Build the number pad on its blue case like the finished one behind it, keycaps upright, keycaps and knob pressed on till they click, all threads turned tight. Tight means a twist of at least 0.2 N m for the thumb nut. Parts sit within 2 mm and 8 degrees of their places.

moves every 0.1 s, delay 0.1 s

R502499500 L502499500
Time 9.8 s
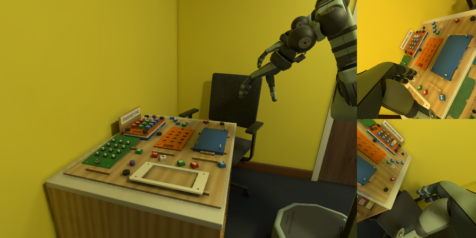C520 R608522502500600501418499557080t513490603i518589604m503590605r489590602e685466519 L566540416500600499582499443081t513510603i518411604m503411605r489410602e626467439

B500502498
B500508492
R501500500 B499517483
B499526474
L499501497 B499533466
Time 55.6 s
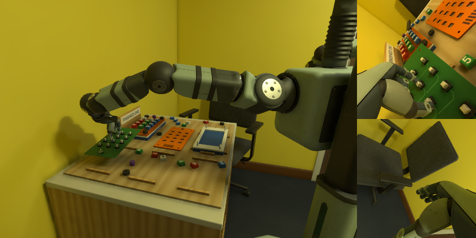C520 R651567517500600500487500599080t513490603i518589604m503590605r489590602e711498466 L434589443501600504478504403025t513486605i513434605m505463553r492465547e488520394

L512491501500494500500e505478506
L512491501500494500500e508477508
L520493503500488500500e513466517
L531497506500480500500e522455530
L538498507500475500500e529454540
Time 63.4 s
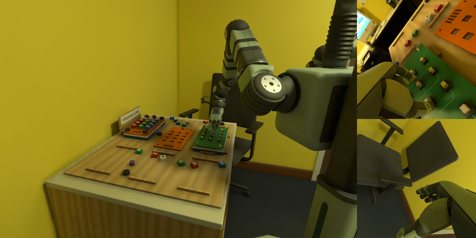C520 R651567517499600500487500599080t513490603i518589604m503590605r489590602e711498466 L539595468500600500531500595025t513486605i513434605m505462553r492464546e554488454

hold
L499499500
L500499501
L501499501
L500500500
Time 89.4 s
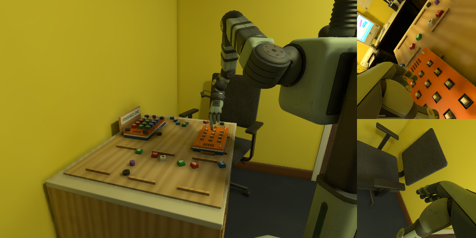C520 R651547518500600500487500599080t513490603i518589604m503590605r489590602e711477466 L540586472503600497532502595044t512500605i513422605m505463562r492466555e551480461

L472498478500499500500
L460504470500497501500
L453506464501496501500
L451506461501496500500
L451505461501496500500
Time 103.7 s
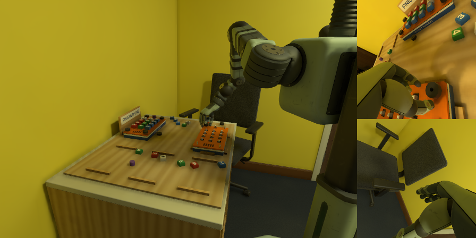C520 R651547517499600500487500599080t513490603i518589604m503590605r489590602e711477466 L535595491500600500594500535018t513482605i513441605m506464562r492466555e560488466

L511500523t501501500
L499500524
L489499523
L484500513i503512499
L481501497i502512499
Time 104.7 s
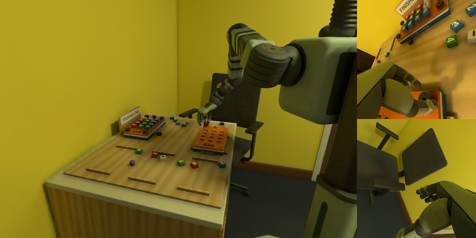C520 R651547518499600500487500599080t513490603i518589604m503590605r489590602e711477466 L533595494501600500594499535024t519489605i513441605m506464562r492466555e559489466

L519500501t496491499
L517500515t499498500
L511500523t501500500
L500500524t501501500
L490499523t501501500
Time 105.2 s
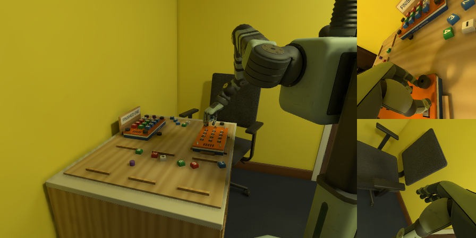C520 R651547517499600500487500599080t513490603i518589604m503590605r489590602e711477466 L540595496500600499593500536017t511480604i511436605m506464562r492466555e564491467

L483500513i503513500
L480501498i503513499
L482500483i501504500
L489498473i499499500
L499499473
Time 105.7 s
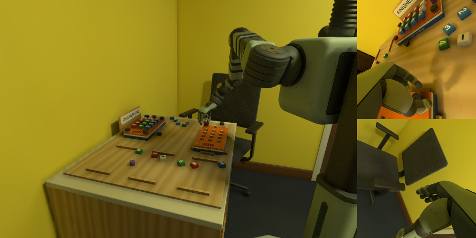C520 R651547518499600500487500599080t513490603i518589604m503590605r489590602e711477466 L532595499500600500594500535015t513481604i514443605m506464562r492466555e560492467

L508500476
L514500486t492490499i500499500
L518499501t496491499
L517500515t499498500
L511500523t501501500
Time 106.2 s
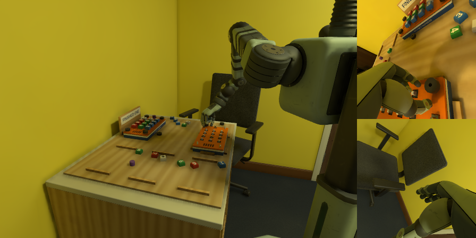C520 R651547517499600500487500599080t513490603i518589604m503590605r489590602e711477466 L537595491500600500594500535015t512480604i513441605m506464562r492466555e561489466

L500500524
L490499523
L483500513i503513499
L480500497i502513499
L483500482i500504500
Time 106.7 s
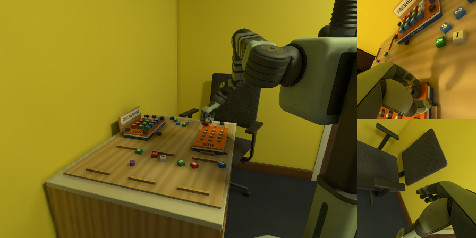C520 R651547518500600500487500599080t513490603i518589604m503590605r489590602e711477466 L536595502500600499593500536017t512481604i513438605m506464562r492466555e563495468

L489499474i499499500
L499499473
L507500476i500498500
L514500486t492490499
L519499501t495491499
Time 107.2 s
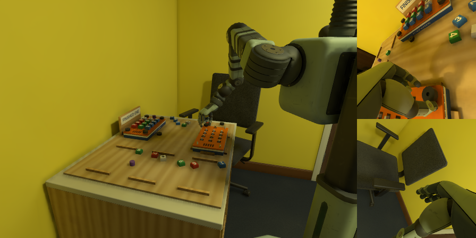C520 R651547518499600500487500599080t513490603i518589604m503590605r489590602e711477466 L534595492501600500594500535022t515487605i512441605m506464562r492466555e558489466

L517500515t499498500
L511500523t501500500
L499500524
L490499523t501501500
L484500512i503513499
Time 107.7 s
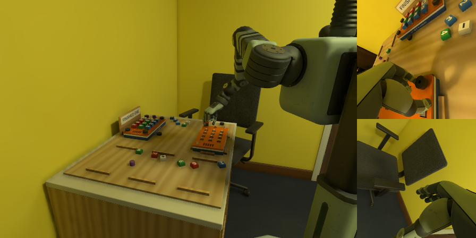C520 R651547517499600500487500599080t513490603i518589604m503590605r489590602e711477466 L539595498500600499593501536021t512480604i511430605m506464562r492466555e564493467

L481500497i502513499
L482500483i500504500
L488499474i499499500
L499499473e495488496
L508500475i500498500e503492497
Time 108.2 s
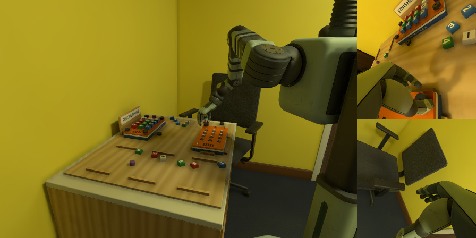C520 R651547518499600500487500599080t513490603i518589604m503590605r489590602e711477466 L532595497501600500594499535020t517485605i513442605m506464562r492466555e558491467

L515500485t492490499
L518499501t495491499
L516500516t499498500
L511500524t501501500
L500500524
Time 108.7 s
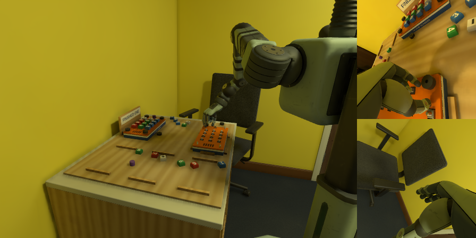C520 R651547517499600500487500599080t513490603i518589604m503590605r489590602e711477466 L539595494500600500594500535015t511479604i513441605m506464562r492466555e563490466

L490499523
L484500513i503513500
L482500498i502513499
L491499486i500504500
L504499481i499499500
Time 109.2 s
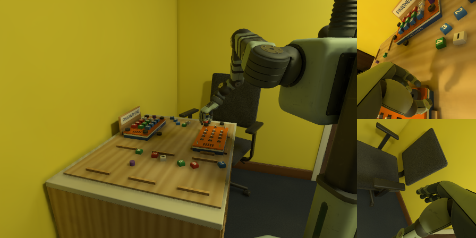C520 R651547518500600500487500599080t513490603i518589604m503590605r489590602e711478466 L534596501500600499594500535016t512481604i513442605m506464562r492466555e562494468

L507499486
Li500498500
L499500499
hold
hold
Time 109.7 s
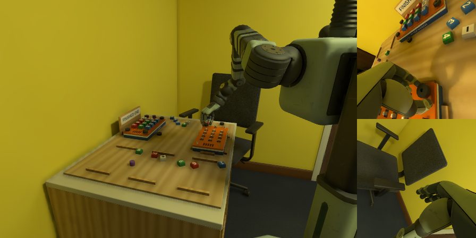C520 R651547517499600500487500599080t513490603i518589604m503590605r489590602e711478466 L536595496500600500594500535016t512481604i513441605m506464562r492466555e562491467

hold
L509498503
L516497508
L508497514
L496499517500501499500i501509499
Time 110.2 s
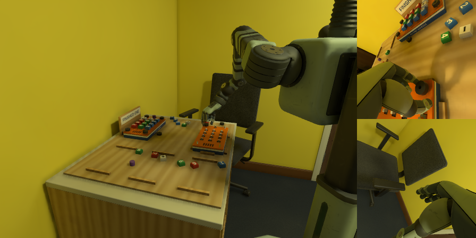C520 R651547517500600500487500599080t513490603i518589604m503590605r489590602e711478466 L538595498500600500593500536020t512481604i512432606m506464562r492466555e564492467

L486500510i501513499
L481500496i501511499
L482499483i500502500
L488499474i500499500
L499499474i500497500
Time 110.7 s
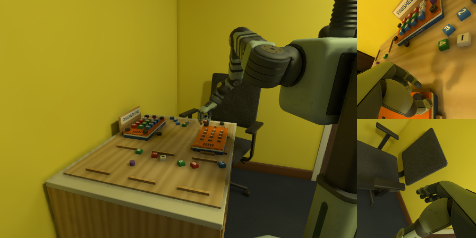C520 R651547518499600500487500599080t513490603i518589604m503590605r489590602e711478466 L532595499501600499594500535015t512481604i513443605m506464562r492466555e560492467

L509500476t496495500
L515500486t492490499
L518500500t494490499
L516500515t499497499
L511500524500500500500t501501500
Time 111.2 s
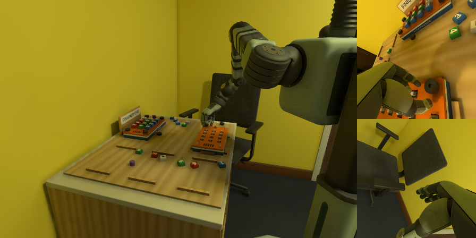C520 R651547517499600500487500599080t513490603i518589604m503590605r489590602e711477466 L537595492501600500594499535015t512480604i513440605m506464562r492466555e561489466

L500500525
L491499523i502507500
L484500512i502514500
L481500496i502512499
L482499482i500502500
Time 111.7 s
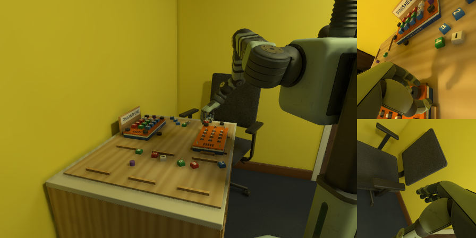C520 R651547518500600500487500599080t513490603i518589604m503590605r489590602e711478466 L536595502501600499594500535017t512481604i513439605m506464562r492466555e563494468

L488499474i500498500
L499500474
L508501476
L515500485t491491499
L518500500t493490499
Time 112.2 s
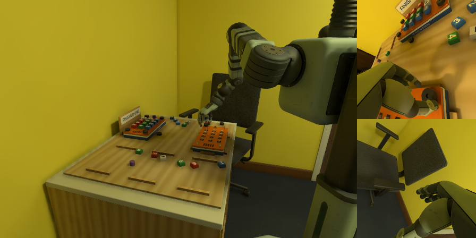C520 R651547518499600500487500599080t513490603i518589604m503590605r489590602e711477466 L534595492501600500594499535023t517488605i513441605m506464562r492466555e558489466

L517500515t499497500
L511500523t501500500
L500499525
L491499523t501501500i502507500
L484500512i503513499
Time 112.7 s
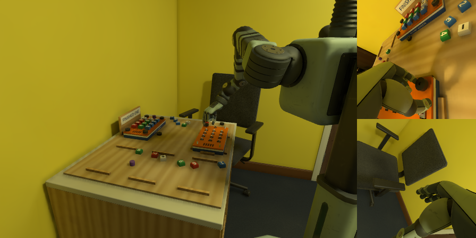C520 R651547517499600500487500599080t513490603i518589604m503590605r489590602e711478466 L539595498500600499593500536021t512480604i511430606m506464562r492466555e564493467

L480500497i501511499
L482499482i500502500
L488499474i499499500
L499500474
L509501476
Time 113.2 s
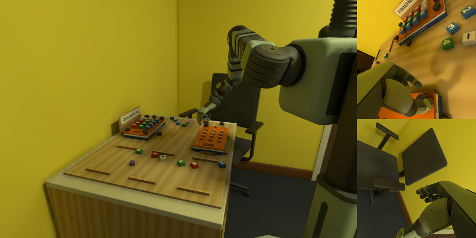C520 R651547518499600500487500599080t513490603i518589604m503590605r489590602e711477466 L532595497501600500594499535018t517484605i513442605m506464562r492466555e559491467

L515500485t491491499i500499500
L518499500t493490499
L517500515t498497499
L511501523t501500500
L500500525t502502500
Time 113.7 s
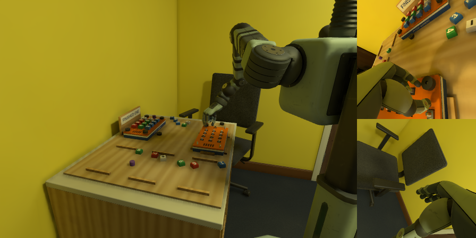C520 R651547517499600500487500599080t513490603i518589604m503590605r489590602e711477466 L539595494500600500594500535015t511479604i512440605m506464562r492466555e562490466

L490499524i502506500
L484500513i503514499
L481500496i502512499
L482499482i500502500
L488499474
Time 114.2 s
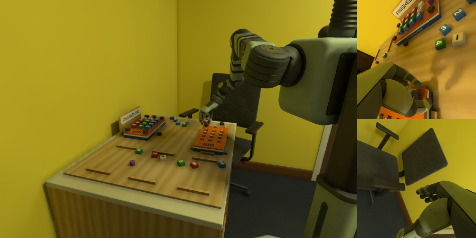C520 R651547518499600500487500599080t513490603i518589604m503590605r489590602e711478466 L534596501501600499594500535015t513481604i513442605m506464562r492466555e562494468

L499500473i499497500e496489497
L508500476
L515500486t491491499
L518500500t493490499
L517500515t498497500
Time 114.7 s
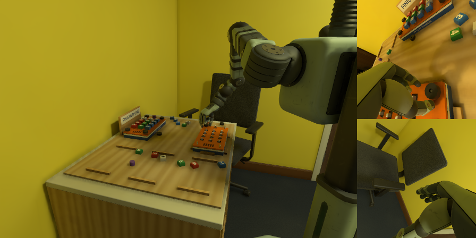C520 R651547517499600500487500599080t513490603i518589604m503590605r489590602e711477466 L535595491501600500594500535018t513483604i513440605m506464562r492466555e560488466

L511500524t501500500
L500500524
L490499523i502507500
L484500512i503514500
L481500497i502512499
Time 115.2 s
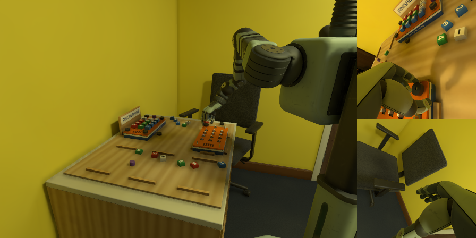C520 R651547517500600500487500599080t513490603i518589604m503590605r489590602e711477466 L538595501500600500593500536019t512480604i511433606m506464562r492466555e565494468

L482499482i500502500
L488499474
L499500473i499497500
L508500476
L515500485t491492500
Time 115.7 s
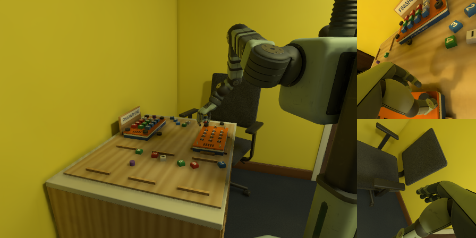C520 R651547518499600500487500599080t513490603i518589604m503590605r489590602e711477466 L532595495501600501594499535022t520488605i513441605m506464562r492466555e559490466

L518500500t493490499
L516500515t498497500
L511500524t501500500
L500500524
L492499522i502507500
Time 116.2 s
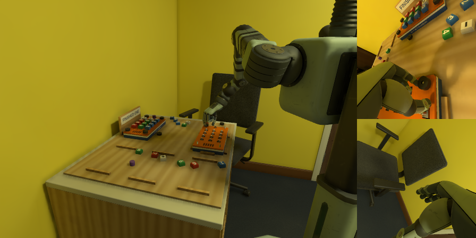C520 R651547517499600500487500599080t513490603i518589604m503590605r489590602e711477466 L540596496500600499593500536018t511480604i511434605m506464562r492466555e564492467

L490500504i503513500
L491500485i502513499
L494499483
L498497490
L500493496
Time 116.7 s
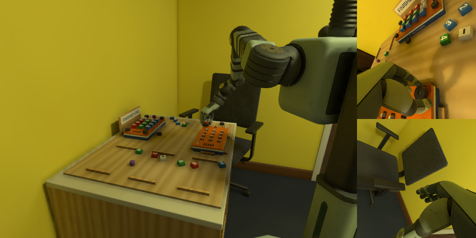C520 R651547518500600500487500599080t513490603i518589604m503590605r489590602e711477466 L536596497501600500594500535015t512480604i513443605m506464562r492466555e562492467

L499490499
L499487500i500501500
L499486499i499497500
L499490498i499496500
hold
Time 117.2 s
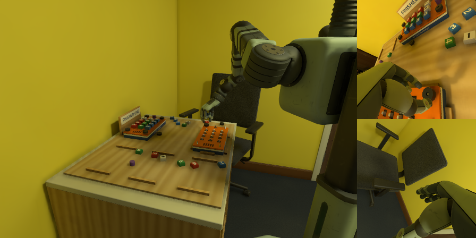C520 R651547518499600500487500599080t513490603i518589604m503590605r489590602e711477466 L536590497501600500594500535014t512480605i513444605m506464562r492466555e561487465

hold
hold
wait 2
Lt500501500i500498501m500500501
Lt500508501i501491502m499499510
Lt500518502i503481502m498492527
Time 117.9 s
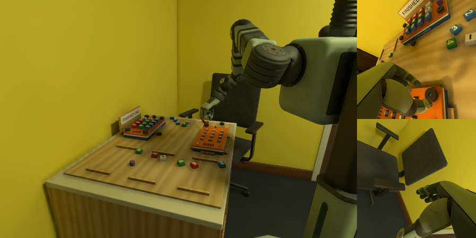C520 R651547517499600500487500599080t513490603i518589604m503590605r489590602e711477466 L536589497501600500594500535017t512481605i512439606m506464563r492466555e561486465

Lt500525499i505476499m497464539
Lt500522497i505480497m500451531
Li505489497
Lm503476502
hold
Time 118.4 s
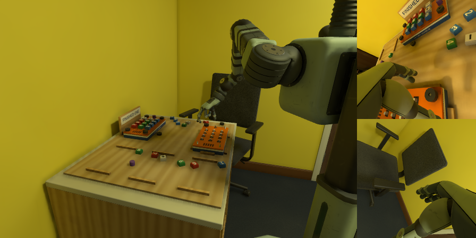C520 R651547517499600500487500599080t513490603i518589604m503590605r489590602e711477466 L536589497501600500594500535081t512509604i519412605m504417606r492466555e561486465

hold
L500500499500495500500t500492501i500503500m500504499
L500500499500490500500t500489501i500506500m500509499
L500500499500489500500t500487501i500509500m500511500
L499500499500488500500t500488500i500508499m500511500
